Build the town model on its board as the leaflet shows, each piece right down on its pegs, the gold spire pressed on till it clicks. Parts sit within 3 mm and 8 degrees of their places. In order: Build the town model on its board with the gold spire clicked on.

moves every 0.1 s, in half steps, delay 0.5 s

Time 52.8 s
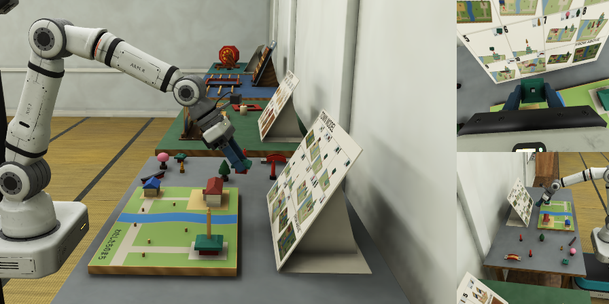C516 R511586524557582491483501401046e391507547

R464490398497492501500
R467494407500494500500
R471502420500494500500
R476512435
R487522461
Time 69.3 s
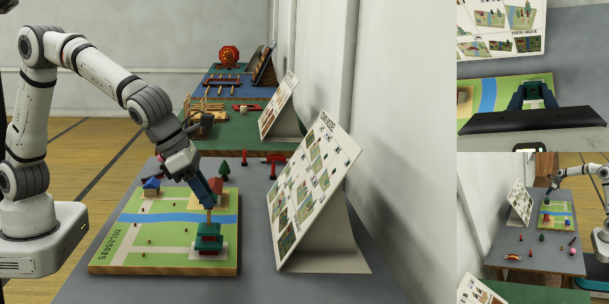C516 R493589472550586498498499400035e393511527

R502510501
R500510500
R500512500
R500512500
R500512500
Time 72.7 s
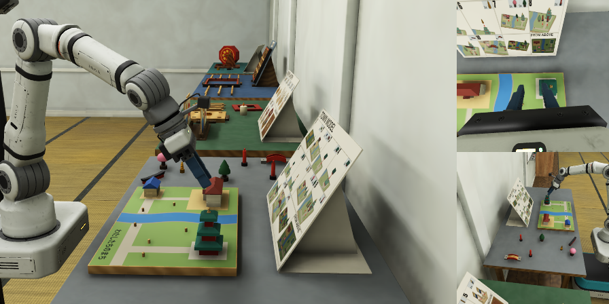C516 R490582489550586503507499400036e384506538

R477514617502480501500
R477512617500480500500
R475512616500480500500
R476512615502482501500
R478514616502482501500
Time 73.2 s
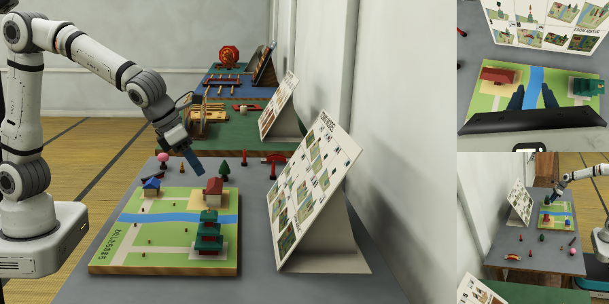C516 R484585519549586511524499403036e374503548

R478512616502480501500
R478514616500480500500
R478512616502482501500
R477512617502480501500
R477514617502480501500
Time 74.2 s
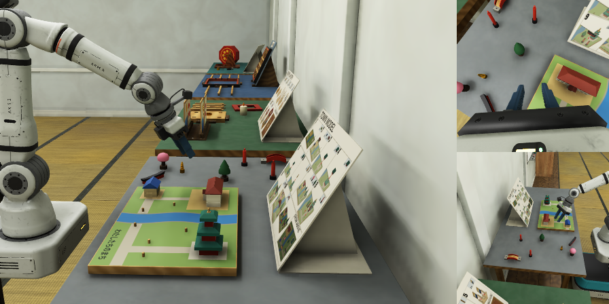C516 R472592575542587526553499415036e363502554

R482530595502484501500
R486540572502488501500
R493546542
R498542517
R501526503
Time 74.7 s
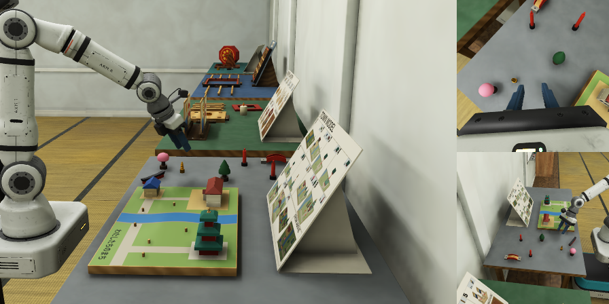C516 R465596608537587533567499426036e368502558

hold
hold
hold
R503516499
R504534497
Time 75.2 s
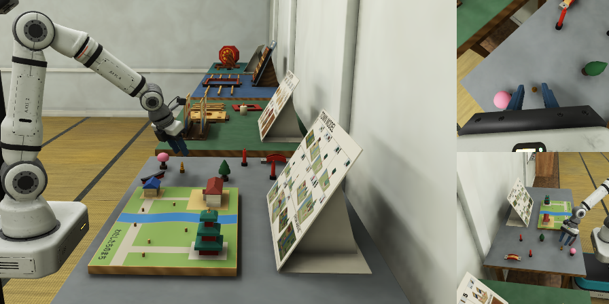C516 R463605620534587536572500431036e374503562

R504546497
R501546498
R500542500
R500536500
R500520500
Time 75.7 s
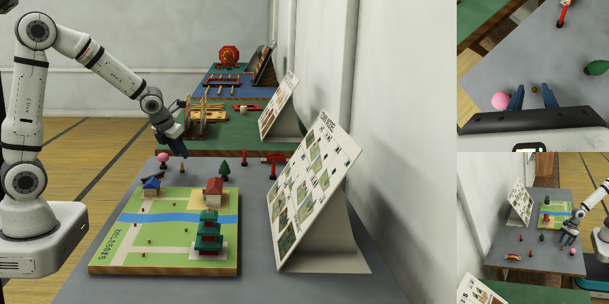C516 R463609620534587536572500431036e377504564

hold
hold
hold
R500500500500500500464
hold
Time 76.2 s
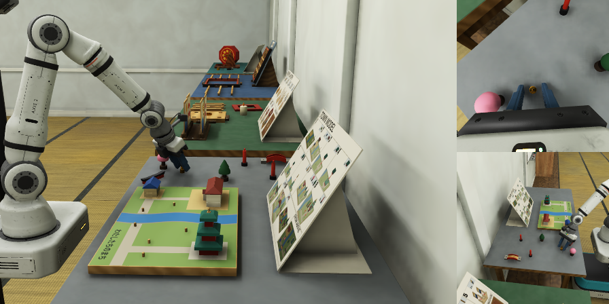C516 R463618620534587536572500431036e382505566

hold
hold
hold
hold
hold
hold
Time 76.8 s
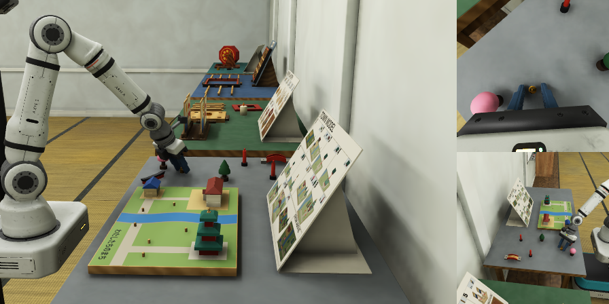C516 R463619620534587536572500431029e383505567

R499478497
R500458491
R506446469501504498500
R513450443500510500500
R517454416500514500500
R521460400498516499500
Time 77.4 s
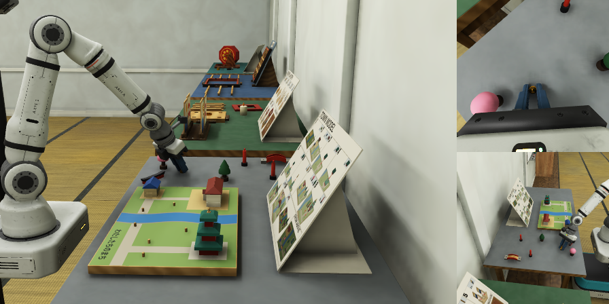C516 R463619620534587536572500431015e382505566

R522468389498518499500
R524474385498520499500
R523476383500520500500
R524478381499520502500
R524480381497520501500
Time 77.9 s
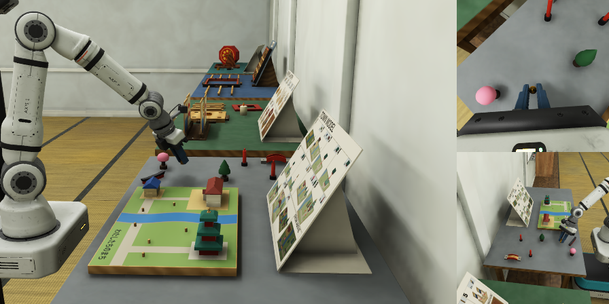C516 R465608610537586535568500427015e374503560

R524480381498520499500
R523480383498520499500
R524478381498520499500
R524480381499520502500
R524480381500520500500
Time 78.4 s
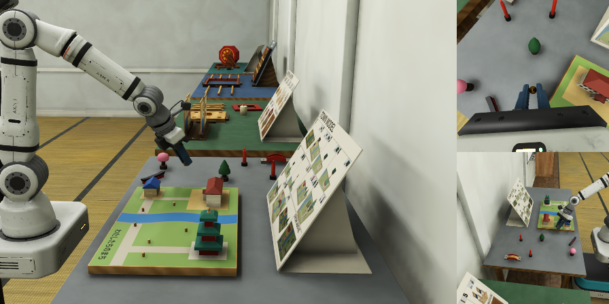C516 R471601581542586529556501417015e368502555

R524480381498520499500
R521480382497518501500
R524480381497518501500
R524480381500520500500
R524480381500520500500
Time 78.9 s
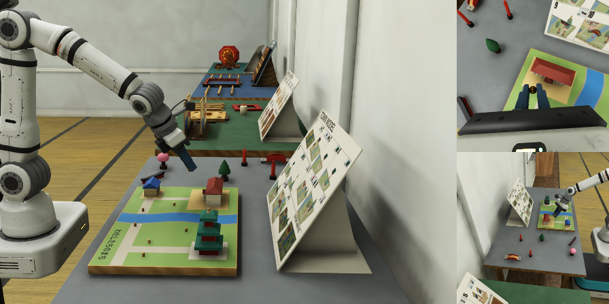C516 R477595551546586521541500409015e369502552

R521478382500520500500
R523480383498520499500
R523480383498520499500
R523484383498520499500
R523486387500518500500
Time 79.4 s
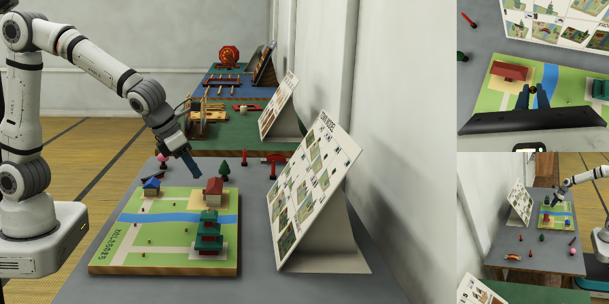C516 R484590518549586512523501403015e378504545

R518490400500516500500
R516496417500514500500
R511508442498510499500
R508516465498506499500
R503514486
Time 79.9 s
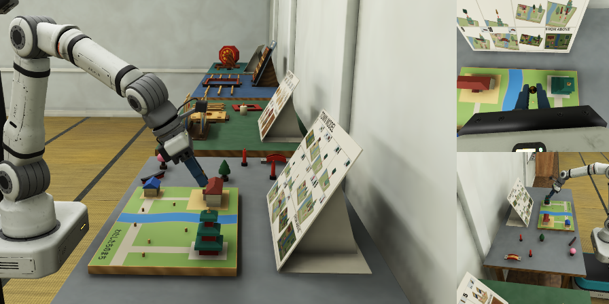C516 R489585491550587504508500400015e385507537

hold
hold
hold
hold
R497504501
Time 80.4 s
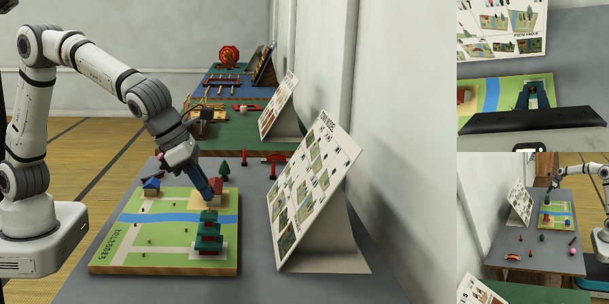C516 R493586472550587499498500400015e392511528

R497508501
R499510502
R500510500
R500510500
R500508500
R500508500
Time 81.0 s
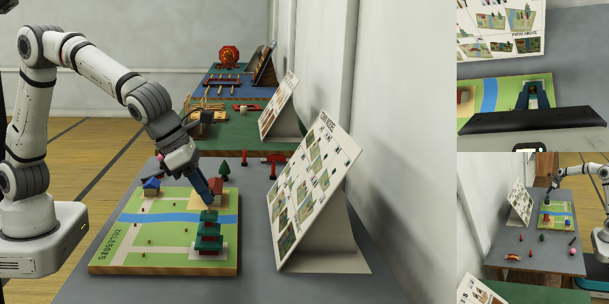C516 R493587472550586499498500400015e393511528

R500510500
R500512500
R499510502
R499506502
hold
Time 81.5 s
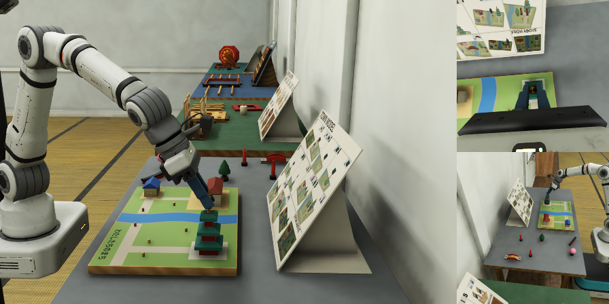C516 R493589472550586499498500400015e393511527

hold
R500510500
R500516500
R500520500
R500522500
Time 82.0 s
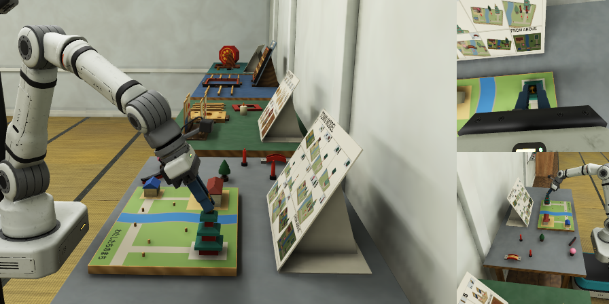C516 R493591472551586499497500400015e393511527

R499522502
R497520501
R497514501
R497506501
R497502501
R499500502500500504500
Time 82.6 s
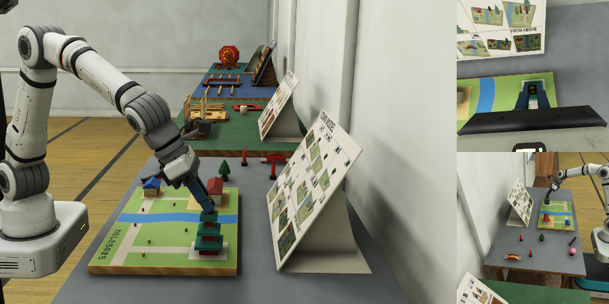C516 R493592472552586498497499400015e393512527

hold
hold
hold
R499498502
R499496502
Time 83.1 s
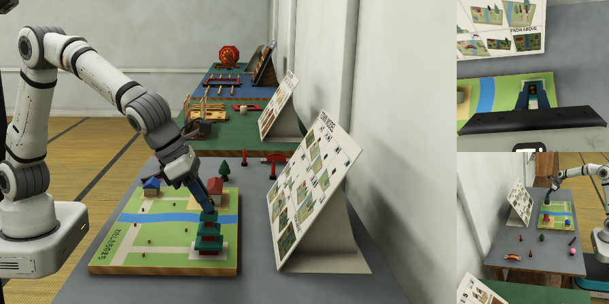C516 R493592472551586498497500400015e393512527

hold
R499494502
R499498502
hold
hold
hold
hold
hold
R499498502500500500515
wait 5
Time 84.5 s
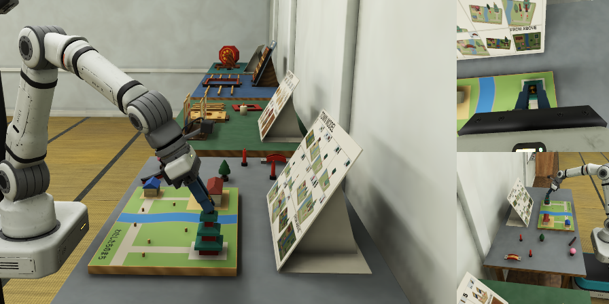C516 R493592472550587498497499400015e394512527

R498476499
R497452501
R491432513500498500500
R485434531500496500532
R473452558500494500500
R460478581501490503500
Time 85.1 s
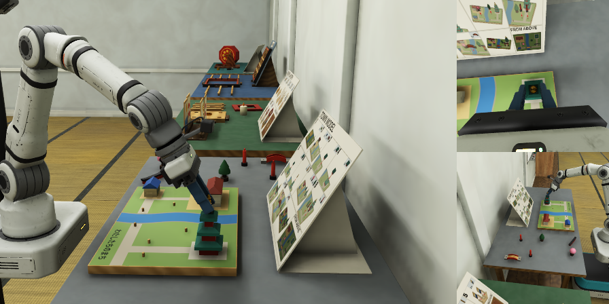C516 R493591472550587498497500400030e393512527

R452498597501488503500
R451510603501488503500
R449514606500488500500
R449514606501486503500
R449514606501486503500
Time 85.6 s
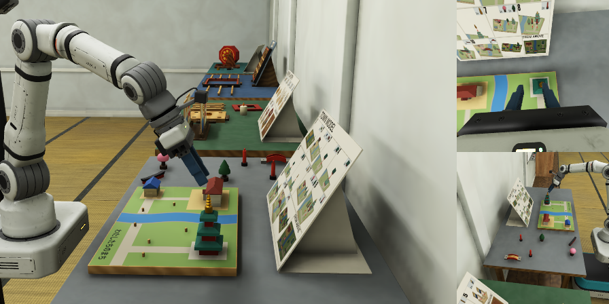C516 R489578480550587500500499400043e387508533

R450514605501488503500
R449514606501488503500
R447514605501486503500
R450514605501486503500
R450514605501488503500
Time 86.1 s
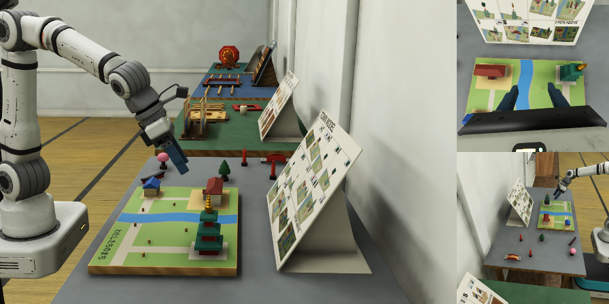C516 R476580507548587505512499401062e371502547

R455514608501488503500
R460514610501486503500
R470514613502486501500
R478514616502486501500
R486512618501486503500
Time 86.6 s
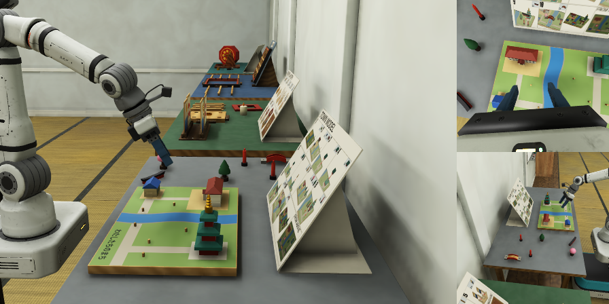C516 R463584533546588510522499403062e354502556

R490512618501486503500
R490514618501488503500
R489514620501488503500
R489514620501486503500
R489514620502486501500
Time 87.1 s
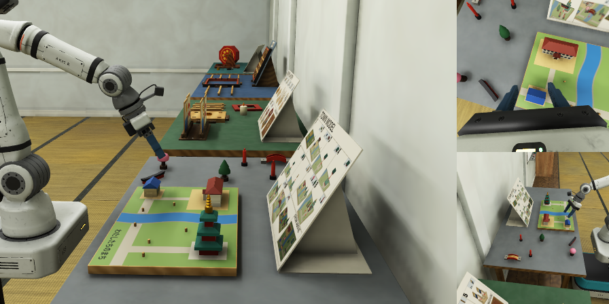C516 R453588565543589515534499406062e341503554

R490514618502486501500
R491512621502488501500
R491512621501488503500
R490514618501486503500
R493522605501488503500
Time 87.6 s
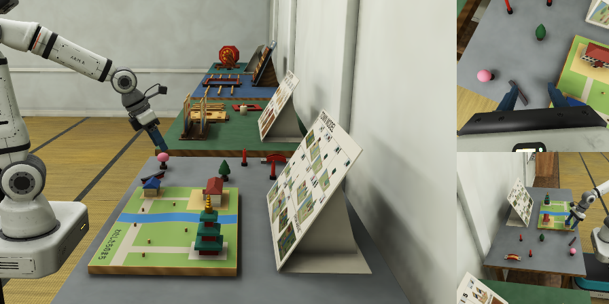C516 R450591594540590519544499410062e348502550

R492528589502490501500
R495534559
R500534530502496501500
R502522508
hold
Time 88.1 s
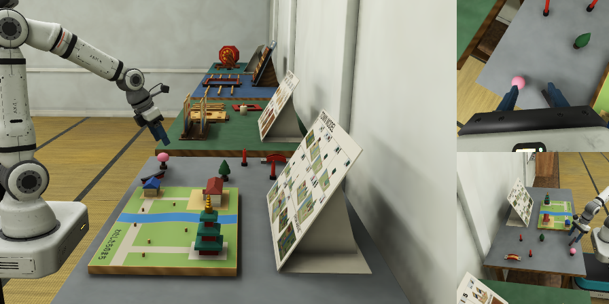C516 R447595621537590522553499415062e359501554

hold
R500500500
R500504500
R500516500
R501532498
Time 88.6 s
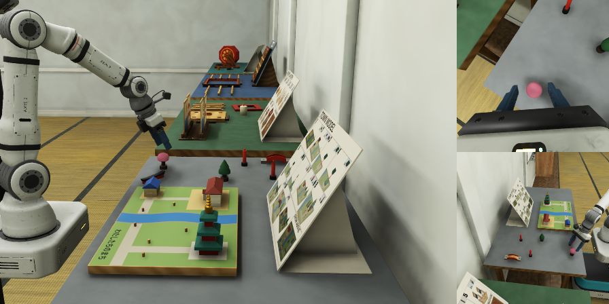C516 R447602631535591524556500417062e367502562

R501544498
R501546498
R500542500
R500532500
R500518500
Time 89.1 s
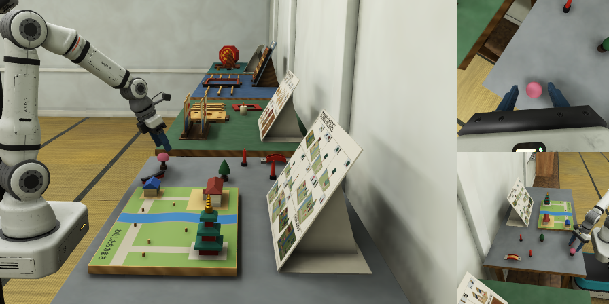C516 R447604631535590524556500417062e367502562

hold
hold
hold
R500500500498500499460
R500500500498500499460
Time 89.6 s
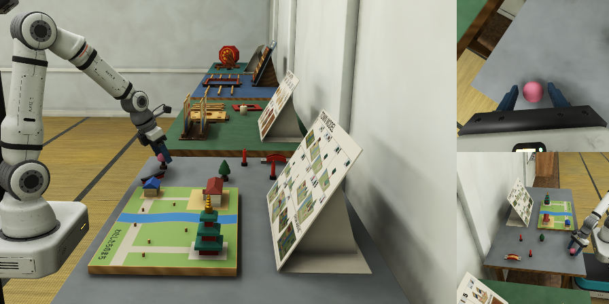C516 R447614631535591524556500417062e372503566

R500500500500500500460
R500500500500500500460
R500500500500500500460
R500500500500500500490
R500500500500500500490
R500500500500500500490
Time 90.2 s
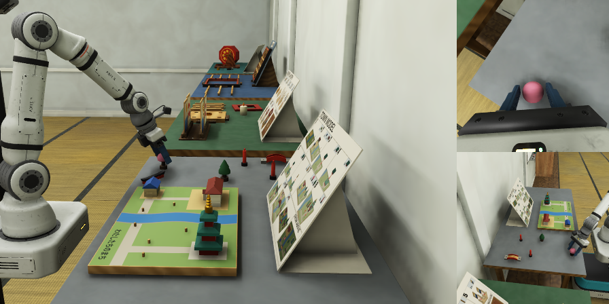C516 R447614631535591524556500417044e373503567

hold
hold
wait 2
R499478497
R502458492500502500500
R514448474500506500500
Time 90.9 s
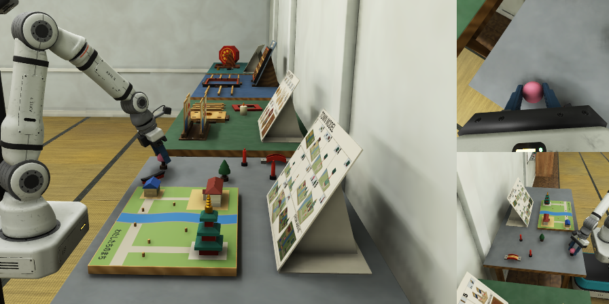C516 R447614631535591524556500417040e373503567

R530454450500510500500
R544464424500516500500
R550474404500520500500
R556486398500520500500
R556492394500520500500
R551494391498522499500
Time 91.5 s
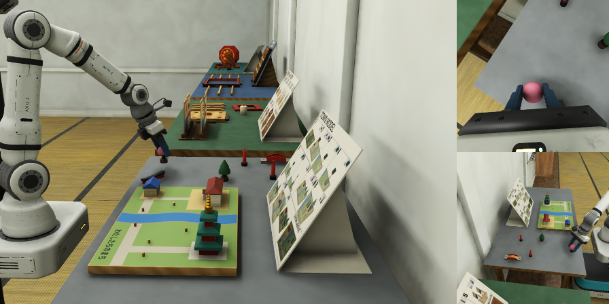C516 R449607627536591523554500416040e369502563

R545494388498522499500
R536494388498522499500
R529496384498522499500
R520496381498522499500
R512496381498522499500
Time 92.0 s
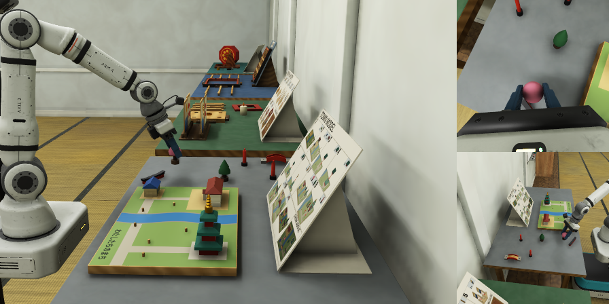C516 R462601603539591518540501408040e366502558

R503496381498522499500
R497496380497522501500
R491498379499522502500
R489500382499522502500
R490504394498520499500
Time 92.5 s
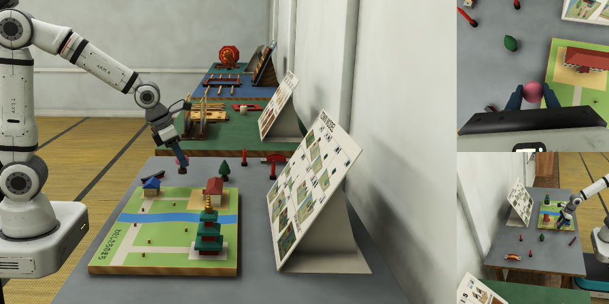C516 R470600571542590509520501402040e364502555

R493510412498516499500
R496518441498510499500
R498524467499506502500
R498518487
hold
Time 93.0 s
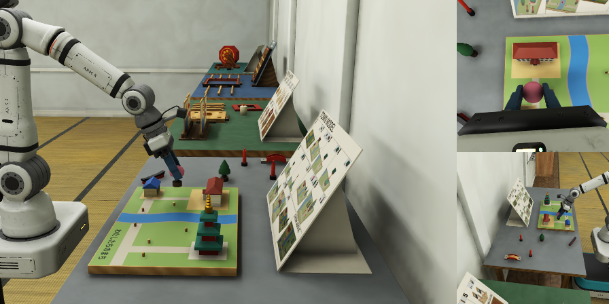C516 R468599544542591502504501400040e363501554

hold
hold
hold
R500504500498500499500
R502510501
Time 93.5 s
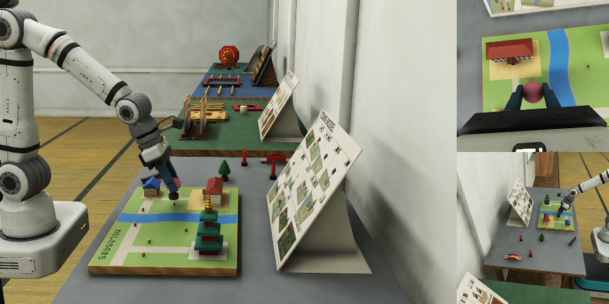C516 R468603534542591499497500400040e365502553

R502512501
R502510501
R500508500
R500510500
R500510500
R500510500
R500510500
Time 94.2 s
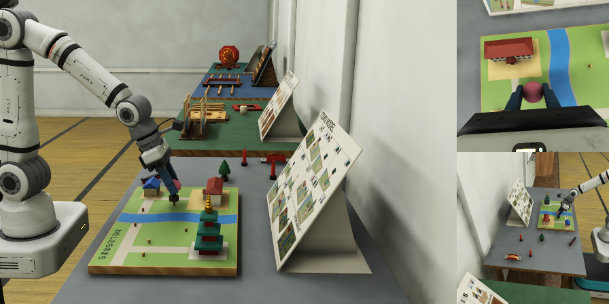C516 R468605534543590498497500400040e366502552

R500510500
R500508500
hold
hold
R500500500
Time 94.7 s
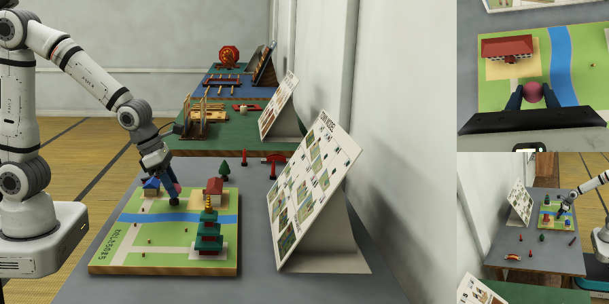C516 R468608534543590498497500400040e368502552

hold
hold
hold
R500500500500500500515
hold
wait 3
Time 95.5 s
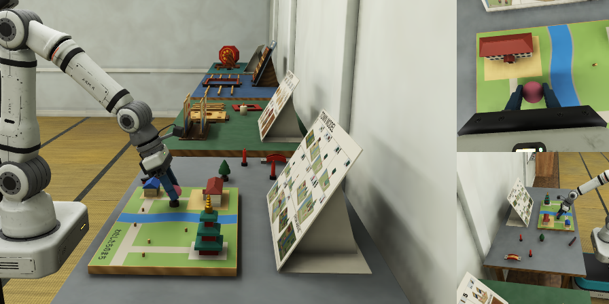C516 R468609534543590498497500400040e369502552

hold
R500478500
R499456502
R502432508
R508426518500498500503
R519434540501496498500
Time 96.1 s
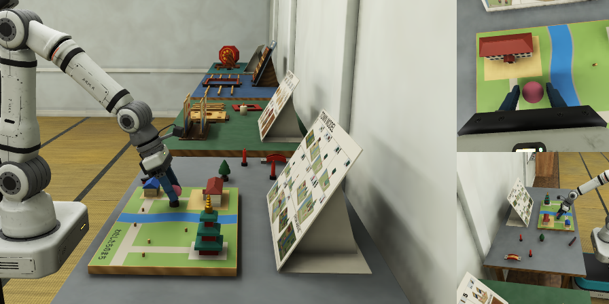C516 R468609534543590498497500400055e369502552

R530450562501494498500
R542472582499492497500
R548488595500492496500
R550498600500490496500
R552500601502490496500
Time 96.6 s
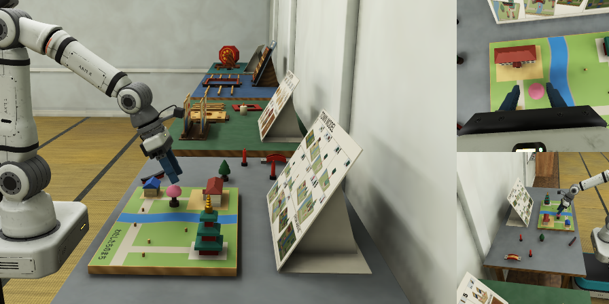C516 R469595536543590499498500400057e362501553

R552498601502490496500
R552498601501490494500
R551498603501490494500
R552498601502490496500
R550502600502490496500
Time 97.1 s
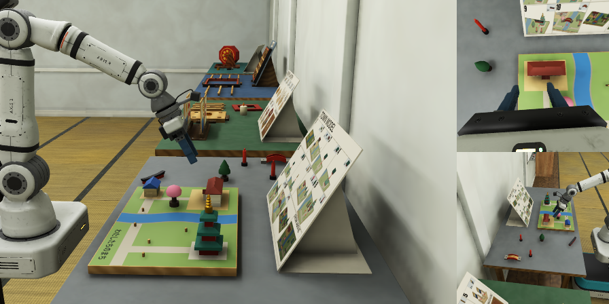C516 R480590559545589501505499400058e366502554

R547506597502490496500
R538518580502492496500
R530532557
R516540529501498498500
R507540513501498498500
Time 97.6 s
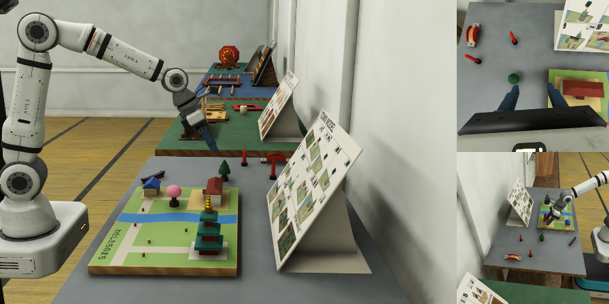C516 R494590587548587506514499401058e382504560

R501524503
R500510500
hold
hold
R500516500
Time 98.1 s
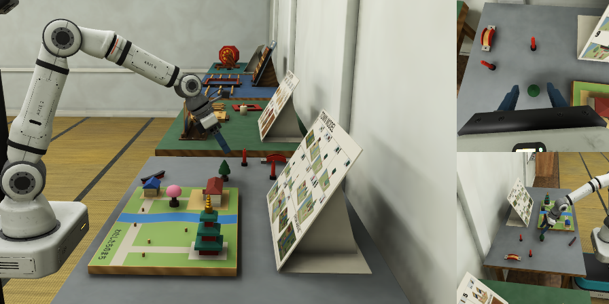C516 R500596600549587508517500401058e391507566

R498534499
R500546500
R500548500
R500548500
R500550500
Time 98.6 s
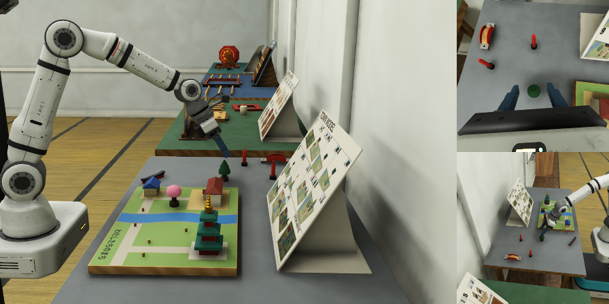C516 R500599600550586509518500402058e392508566

R500542500
R500534500
R498520499
hold
R500500500
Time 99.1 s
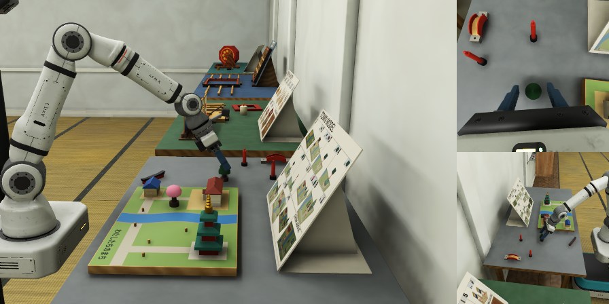C516 R500612600549586509518500402058e398510568

hold
R500500500500500500460
R500500500500500500460
R500498500500500500460
R500498500500500500460
R500500500500500500460
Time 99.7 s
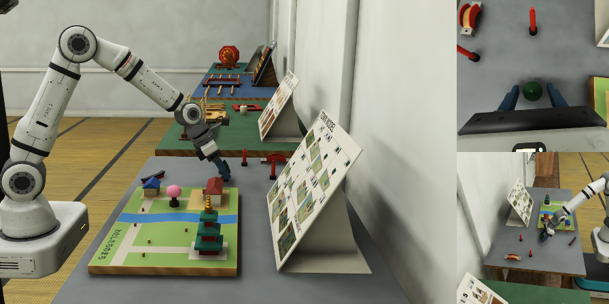C516 R500617600550586509518500402058e400511569

R500500500500500500462
hold
hold
R498478499
R498452499
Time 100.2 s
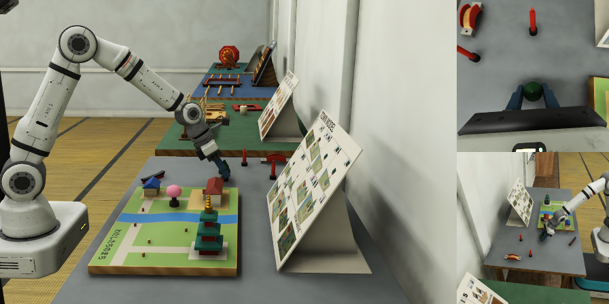C516 R500616600550586509518500402037e400511569

R497426494
R497418485500502500500
R493418467500506500500
R488428448500510500500
R484442425500514500500
R482456408500516500500
R480468398500518500500
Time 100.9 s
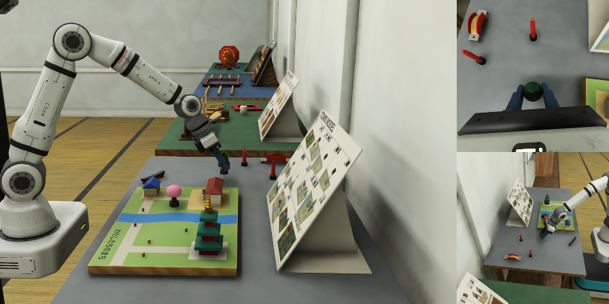C516 R500606599550586509518500402037e394508566

R477478392500518500500
R476486389499518502500
R477492387499520502500
R478496386497520501500
R476496386498520499500
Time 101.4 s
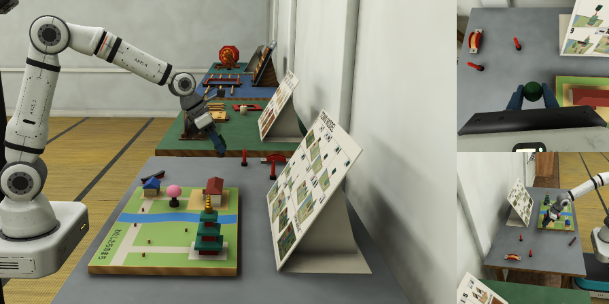C516 R497591582550586504507500400037e382504559

R476496386500520500500
R477496387500520500500
R477498387499520502500
R476500386497520501500
R476502386497520501500
